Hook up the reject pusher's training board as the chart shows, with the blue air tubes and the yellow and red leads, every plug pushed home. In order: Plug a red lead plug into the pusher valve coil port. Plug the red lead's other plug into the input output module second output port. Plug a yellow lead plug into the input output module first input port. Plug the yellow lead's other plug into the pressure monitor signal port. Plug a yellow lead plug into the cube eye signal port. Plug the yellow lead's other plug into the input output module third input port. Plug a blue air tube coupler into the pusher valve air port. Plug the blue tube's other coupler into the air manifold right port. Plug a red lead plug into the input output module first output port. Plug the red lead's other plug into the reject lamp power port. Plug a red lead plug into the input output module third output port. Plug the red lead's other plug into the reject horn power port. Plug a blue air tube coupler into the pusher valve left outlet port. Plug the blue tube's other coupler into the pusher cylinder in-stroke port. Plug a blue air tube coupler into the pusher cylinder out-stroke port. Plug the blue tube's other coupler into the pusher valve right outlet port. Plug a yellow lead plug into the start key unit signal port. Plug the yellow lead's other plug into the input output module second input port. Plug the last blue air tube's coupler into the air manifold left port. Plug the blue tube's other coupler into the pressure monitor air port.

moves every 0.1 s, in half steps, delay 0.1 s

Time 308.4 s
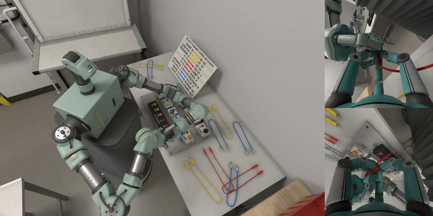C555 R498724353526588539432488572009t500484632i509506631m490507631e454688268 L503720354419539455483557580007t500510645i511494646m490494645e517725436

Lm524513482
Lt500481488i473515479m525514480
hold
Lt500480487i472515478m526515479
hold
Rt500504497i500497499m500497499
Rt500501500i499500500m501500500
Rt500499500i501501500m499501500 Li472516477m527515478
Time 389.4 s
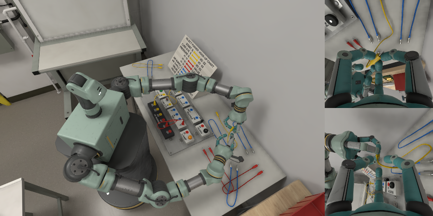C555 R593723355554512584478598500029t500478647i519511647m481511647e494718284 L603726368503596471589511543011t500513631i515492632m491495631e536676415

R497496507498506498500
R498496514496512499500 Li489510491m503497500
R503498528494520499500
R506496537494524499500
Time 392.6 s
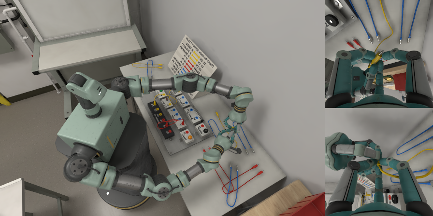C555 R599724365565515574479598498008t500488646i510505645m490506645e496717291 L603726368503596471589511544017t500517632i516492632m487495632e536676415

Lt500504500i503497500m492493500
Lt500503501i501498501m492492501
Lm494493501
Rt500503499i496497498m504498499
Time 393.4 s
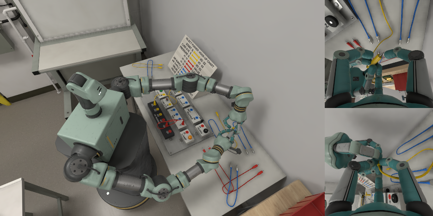C555 R598724364565515574479598498004t500490645i509505644m491505645e495717290 L604727369503596470589511543032t500523633i519489633m477485632e537675415

R461444462t500507496i491495495m509495495 L517502530m503503500
R454416459t500508496i490494494m510494494 L505500528502498500500
R447388460500498500500t500509495i489493493m511494493e496456419 L485496521502496502500m502503499
R436368458500496498500t500510495i487493492m513492492 L462492517504492501500
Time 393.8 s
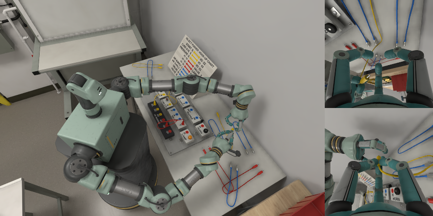C555 R592715358566515574480598498003t500490645i508504644m492505645e494715278 L607727374503596471589511544030t500523633i519489633m480488633e537675410

R426358458500494498500t500511494m514492491 L436488507507488503500
R421356455497492496500i486492491m515491491 L414482496509482505500
R417356453497492496500t500512494i485491490m516491490 L394478484509478507500
R413362454497490496500t500513493i484491489m517490489 L378476476510474509500
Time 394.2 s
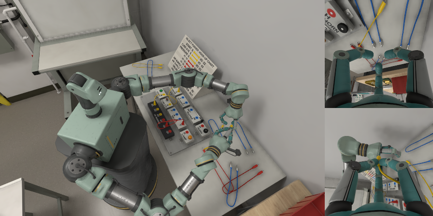C555 R581692351564515576481598497003t500491645i508504644m492505645e492706264 L597726375503597475585511551029t500523633i519489633m480489632e535676424

R413368456497488496500t500514492i482490488m518490487 L369474470512474508500
R416376460497488494500t500515491i481490487m519489486 L365474468512472508500
R421386463495488495500t500516491 L366472466512472508500e494502521
R425398466495488495500t500513493i483491489m517490489 L370474465512472508500
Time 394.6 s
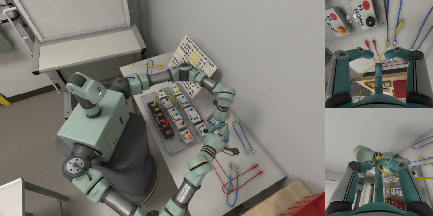C555 R568671344560515579484598494002t500491645i508504644m492505645e489694252 L577722371503598482576510564029t500523633i519489633m480489632e532675436

R430408471497488494500t500510494i487493491m513492491 L377476466512474508500
R437418474497490494500t500509495i488493493m512493492 L385478467511476506500
R443426475497492496500 L391478468511478506500
R446432479497492496500t500509496m511493493 L397478469509478505500
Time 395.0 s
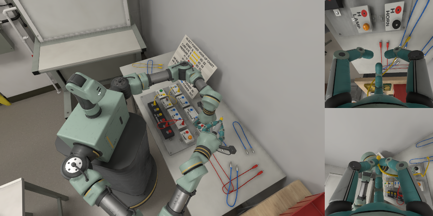C555 R556656339555515582487599491003t500491645i508504645m492505645e486685245 L557719366502599488565508576029t500523633i519489633m480489632e531675437

R450438480497492496500i489494493 L404480472509480505500
R455444483497492496500 L412482474509482503500
R459448485499492496500t500508496i490494494m510494494 L419484475509484503500
R463456486499494496500i490495495 L427484476507484503500
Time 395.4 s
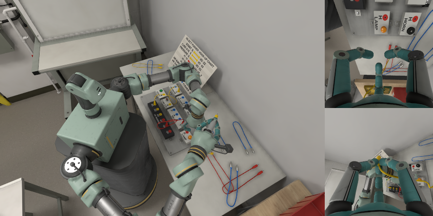C555 R549647335552515584489599489003t500491646i508504645m492505645e483678241 L541716361501600494556504583029t500523633i519489633m480489632e532674433

R465460488499494496500t500507496i491495495m509495495 L434486479507486503500
R470464489t500506497i492496496m508495496 L440486482505488503500
R472468491498496498500 L445488485504490501500
R474472492498496498500i493496496m507495496 L451490486504490501500
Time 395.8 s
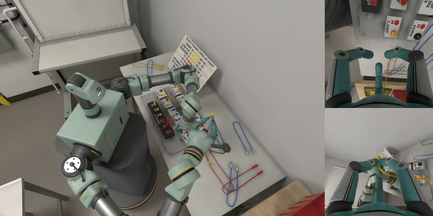C555 R544640333550514585491599488004t500491645i508505645m492505645e481675239 L530714358500600497549502587029t500523633i519489633m480489632e534673428

R479476495t500505498m507496496 L460490489504492501500
R483480495500496498500i494497497m506496497 L466492490504492501500
R485484496t500504498 L474492492
R489488498i495497498m505497497 L479494495502496500500
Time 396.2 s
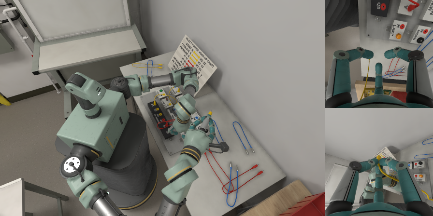C555 R540637332548515586493599487004t500491646i508505645m491505646e480672238 L524713356500600500544500590029t500523633i519489633m480489632e535672423

R492492499t500503498i496497498m504497497 L485496496500498500500
Rt500502499i497498498
Rm503498498
Rt500503499i496498498m504498498
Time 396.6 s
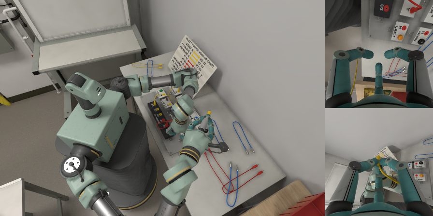C555 R539636332548515587493599487005t500490646i509505645m491505646e480672237 L522712355500600500543500590029t500523633i519489633m480489632e536672421

Rt500504498i495497497m505497497
Rm506497497
hold
hold
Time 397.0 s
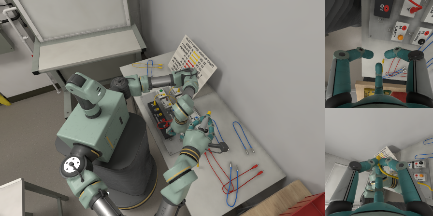C555 R539636332548515587493599487004t500490646i509505645m491506646e480672237 L522712355500600500543500590029t500523633i519489633m480489632e536672421

R498498502 L500498502
R499500504
hold
hold
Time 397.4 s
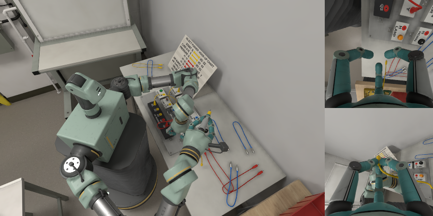C555 R540636332548515587493599487004t500490646i509505645m491506646e480672237 L522712355500600500543500590029t500523633i519489633m480489632e536672421

hold
R496502501 L500496502
R498506500
R500514500
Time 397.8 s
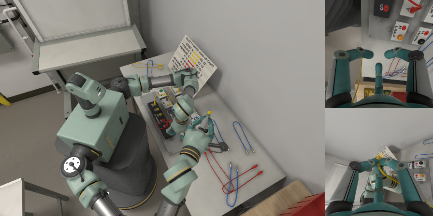C555 R540636332548515587493599487004t500490646i509505645m491506646e480672238 L522712355500600500543500590029t500523633i519489633m480489632e536672421

R506518497t500504498m506496497
R517518491i494497497
R532514484
R545512478498502500500i495497497
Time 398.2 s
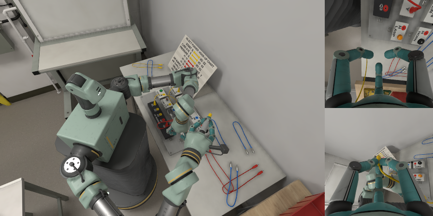C555 R542640331548515587493599487004t500490646i509505645m491505646e480674237 L523712355500600500543500590029t500523633i519489633m480489632e535672422

R554514474498504502500
R560520470497508505500 L498498500
R565526467497512505500
R571532462495516507500m505497497 L500498498
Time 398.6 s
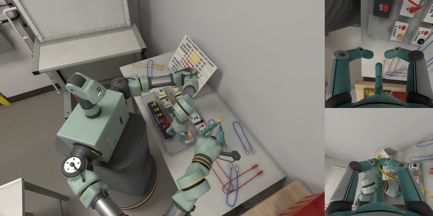C555 R551643327550516585491599486004t500490646i509505645m491505646e481676238 L523712355500600500543500590029t500523633i519489633m480489632e535672422

R576538459493520507500 L501498496
R578544458491524510500 L501500494
R580552456490528512500 L503500491
R581560454490534514500 L504502489
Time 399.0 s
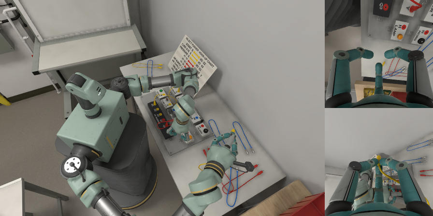C555 R564650320558522579485598484004t500490646i509505645m491506646e482676240 L523712355500600500543500590029t500523633i519489633m480489632e536672421

R581568454491540516500 L506502485
R581578454489544516500i494496497m506496497 L507504481
R579586454487548516500t500505497i493496496m507496496 L510504476
R577592454487550516500t500506497i492495496m508495495 L513506471
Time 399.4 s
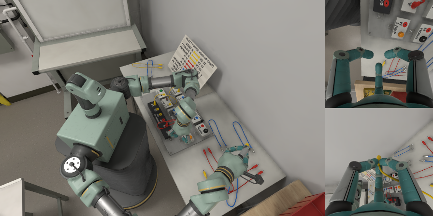C555 R579662311571532563472595483004t500490646i509505645m491505646e483675241 L524713352500600500543500590029t500523633i519489633m480489632e536672419

R574596457488552514500 L517508467
R570602458488552514500t500507497i491495495m509495495 L520512460
R566608460490550512500 L524514453
R565612463490548512500i492495495 L529516444
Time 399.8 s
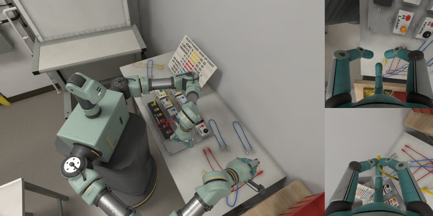C555 R592679303582543538459590487003t500491646i508505645m491505645e486676244 L528715346500600500543500590029t500523633i519489633m480489632e537673414

R561614465491544510500t500506497i493496496m508495496 L532516438
R556610470493538507500t500505497m507496496 L533518431
R548604474495530505500t500505498i494497497m506496497 L535518429
R541590479494522503500t500504498i495497497m505497497 L533518431
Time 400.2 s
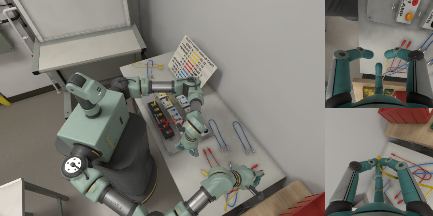C555 R603698296586548515452588494004t500491646i508505645m491505646e491682252 L533718335500600500543500590029t500523633i519489633m480489632e537673405

R533578480496516503500 L532516438
R524560486t500502499i498499499m503498499 L525514447
R517546491 L520512460
R509528494 L512506474
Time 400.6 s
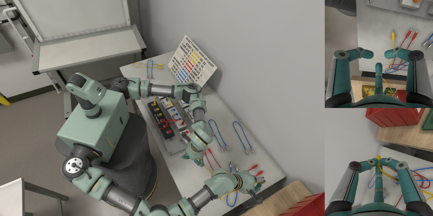C555 R609712293586550507450587496005t500490646i509505646m491506646e494689258 L539721325500600501543500590029t500523633i519489633m480489632e536674395

L506502485
hold
R498498502
Rt500502499m503498498
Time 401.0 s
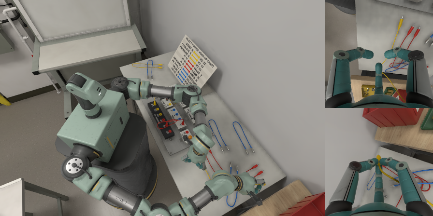C555 R610714292586550507450587496005t500490646i509505646m491506646e494691259 L540722322500600500543500590029t500523633i519489633m480489632e536674392

hold
Ri498499499
Ri498498499
Ri497498499
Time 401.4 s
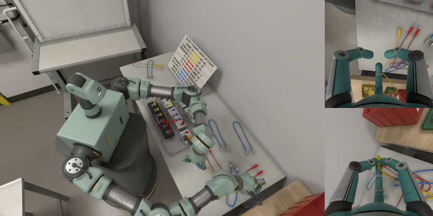C555 R610714292586550507450587496005t500490646i509505646m491506646e495691260 L540722322500600500543500590029t500523633i519489633m480489632e536674392

hold
Ri497498498
hold
hold
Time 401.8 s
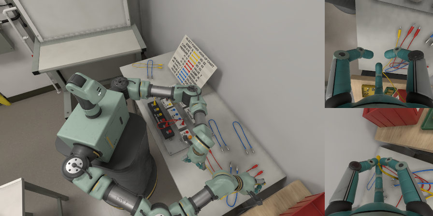C555 R610714292586550507450587496005t500490646i509505646m491505646e495691260 L540722322500600500543500590029t500523633i519489633m480489632e536674392

hold
hold
hold
L503506508500504500500
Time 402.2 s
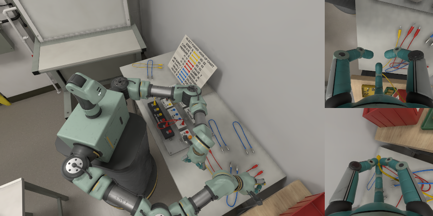C555 R610714292586550507450587496005t500490646i509505646m491505646e495691259 L540722322500600500543500590029t500523633i519489633m480489632e536674392

L509518515500510500500
L521540529500520500500
L531560539500530500500
L543584551500538500500
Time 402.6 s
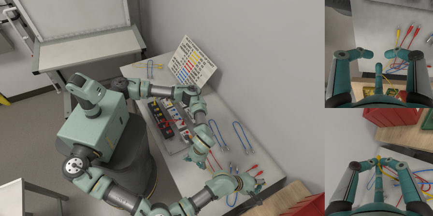C555 R610714292586550507450587496005t500490646i509505646m491505646e495691259 L542726325500600500549500587029t500523633i519489633m480489632e536676394

L549602559500542500500
L549610561500538500500
L544610557500532500500
L536604547500522498500
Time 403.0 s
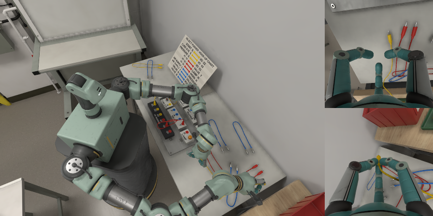C555 R610714292586550507450587496005t500490646i509505646m491505646e495691259 L551743334499600500568500574029t500523633i519489633m480489632e537684402

L526596534
L516582522
L506568511
L501550504
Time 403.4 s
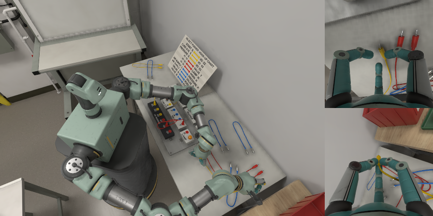C555 R610714292586550507450587496005t500490646i509505646m491505646e494691259 L555759340500600500573500569029t500523633i519489633m480489632e535693407

L498534500500500500500
L498518500
hold
hold
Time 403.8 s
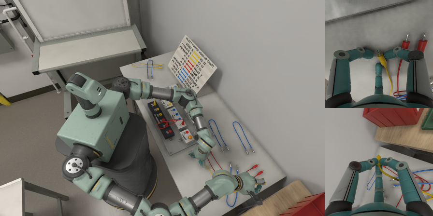C555 R610714292586550507450587496005t500490646i509505646m491505646e495691259 L555765340500600500573500569028t500522632i519489632m481489632e534698407

Lt500497500i497502500m503502500
Lt500496500i496502500m504502500
hold
L496502501t500497501i496502501m504502501
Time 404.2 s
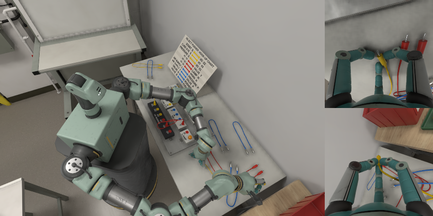C555 R610714292586550507450587496005t500490646i509505646m491505646e495691260 L556765340500600500573500569022t500519632i516491632m483490632e534698407

Lt500497501i497502501
Lt500497501i497502501m503502501
Lt500502500i496502500m499500500
Lt500501500i499500500m500501500
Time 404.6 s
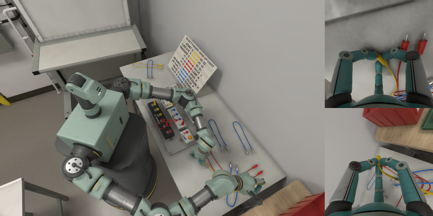C555 R610714292586550507450587496005t500490646i509505646m491505646e495691260 L556765340500600500573500568016t500516633i513492633m486492633e534698407

Lt500497498i497502497m504503497
Lt500493497i494504495m509504495
Lt500492496i492506494m510506494
Lm507505495
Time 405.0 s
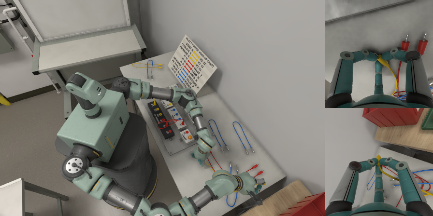C555 R610714292586550507450587496005t500490646i509505646m491505646e495691260 L556765340500600500573500569011t500516631i510493630m490493630e534698407

Lt500493497m504505497
hold
hold
L496494501
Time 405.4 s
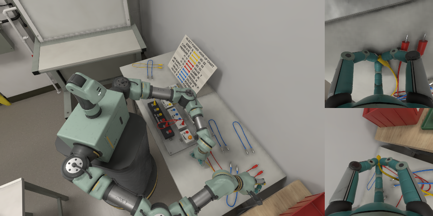C555 R610714292586550507450587496005t500490646i509505646m491505646e495691260 L556765340500600500573500569009t500515631i509494630m491493630e534698407

L496488501
L496478501
L498468500t500495497i498505498m500504499
R496494501 L498454498
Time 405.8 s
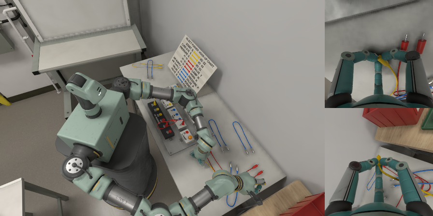C555 R610714292586550507450587496005t500490646i509505646m491505646e495691260 L555763340500600500573500569009t500515632i509494630m491493630e534697407

R494490501500502500500 L498436500t500494497
R489478504503504504500 L496408503m501504499
R479468508506506509500 L493384509e510438509
R462458515513510518500 L489364518498506500500
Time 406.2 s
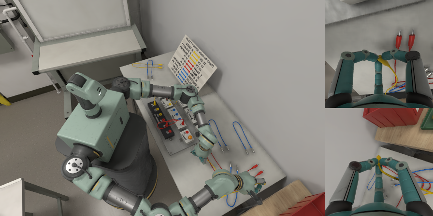C555 R609713293586551506449586498005t500490646i509505646m491505646e495690259 L555753340500600500573500569010t500516632i509494631m490493631e536692408

R443454524521516527500m504499498 L484358527498512502500
R426454533529522538500 L482364536494524503500t500493496i498505498
R413458539532528545500m504498498 L479380544493532505500t500493495i498506498m501505498
R407464540533534549500t500503499m504497498 L476400549489542506500
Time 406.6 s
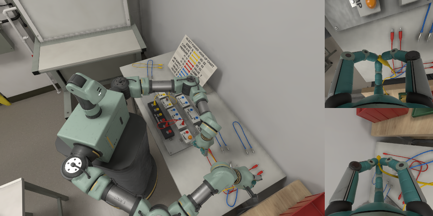C555 R600706296578563505437577513005t500490646i509505646m491506646e495683258 L553730344499600498578502562010t500516632i509494631m490493631e537678413

R404470543531536550500i495497498m505497497 L476418551487548506500
R402474543529540550500 L476432551485552507500i499505498m500505499
R400476543527540550500i496498498 L476442551485554505500i498506497m501505498
R400480543523542549500t500502499i497499499m503498499 L474450551485556505500t500492495i497507497m502506498
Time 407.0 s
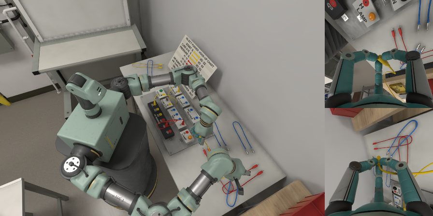C555 R584702303559581504425553540004t500490646i509505646m491505646e495673258 L550717352494599491592508538010t500516632i509494631m490494631e535670423

R398482544521544549500i498499499m502499499 L474458551482558503500t500491495i496507496m503506497
R398484544516546548500t500501499i499500499m501499499 L474464551480560501500t500491494i496508495m503507496
R398486544514546548500m501499499 L475470553478562500500
R396488546510546547500i499500500m501499500 L475474553477564498500t500492495m503507497
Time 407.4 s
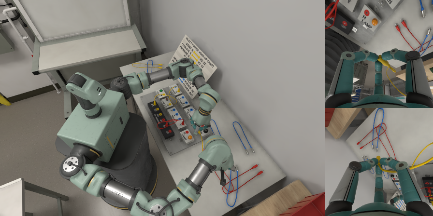C555 R567700310536593502427526563006t500490646i510505646m491506646e496664262 L546710361489598484599512505009t500516632i509494631m490494631e532667435

R394490544508546545500t500503499i496498499m504498499 L475478553475564498500
R396490544505542542500t500506497i492496496m507495496 L474482551475564496500
R400492541502538536500i493496496m507496496 L474486549475560496500
R411494536501530528500t500504498i495497497m505497497 L477490544477554494500
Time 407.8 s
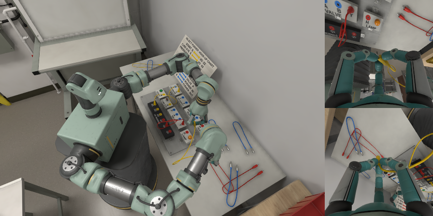C555 R550699318512599500442507581004t500490646i509505646m491505646e497659266 L542707370483595475594509467009t500516632i509495631m490494631e527668446

R424496529499520520500t500503499i497498498m503498498 L482492536479546494500
R443496520500512512500t500502500 L486494527485536494500t500491494i497507496m502506497
R460498515i498499499m502498499 L489496516489524498500t500492495i499506498m500505499
R477498506t500502499 L493498509494514499500t500494496i500505499m499504499
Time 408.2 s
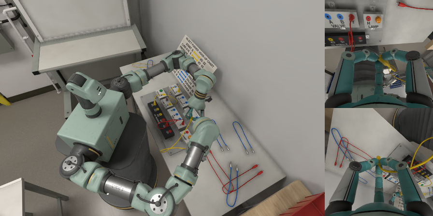C555 R538698323501600499451501587005t500490647i509505646m491505646e497658268 L539706376479593469583500444009t500516632i509495631m490494631e522669454

R488498502m502499499 L494498503
Rt500501499i499499499m501499499 Lt500492495i499505498
Ri499499500
Rt500501500m501499500
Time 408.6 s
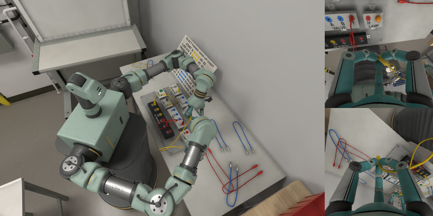C555 R536699323500600500452500588006t500490646i510505646m491506646e497658267 L538706376477592468580499440010t500516632i510495631m490494631e521670456

Ri498499499
hold
hold
R497498496i499499499 L497496496
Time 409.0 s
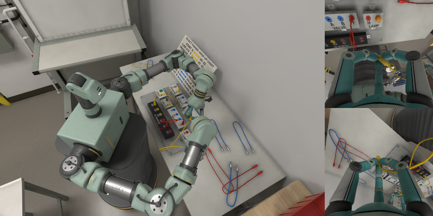C555 R536699324500600500452500587006t500490647i509505646m490506647e497658268 L538706376477592468580499440010t500516632i510495631m490494631e521670456

hold
hold
Ri499500500
hold
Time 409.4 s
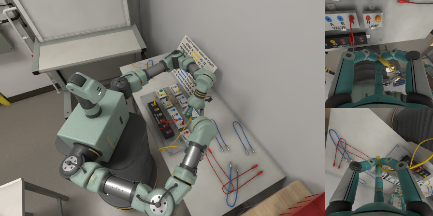C555 R536699323500600500452500587006t500490647i510505646m490506647e497658267 L538706376477592468580499440010t500516632i510495631m490494631e521670456

hold
Rm501500499
B500500504
B500501513
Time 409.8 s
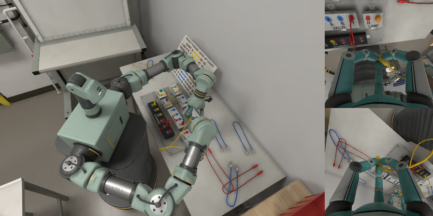C555 R536699323500600500452500587006t500490647i510506647m490506647e497658267 L538706376477592468580499440010t500516632i510495631m490494631e521670456

Rm501499500 B500502525
B499503536
B499504546
B499504555
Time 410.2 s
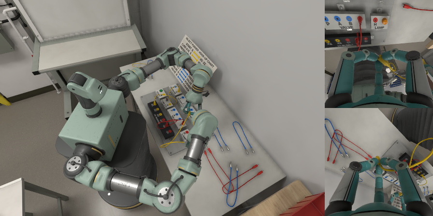C555 R538699333500600500445500583006t500490647i510506647m490506647e503658273 L537706386480592467585499447010t500516632i510495631m490494631e515670463

B499505563
B498506570
B498506576
B498506580
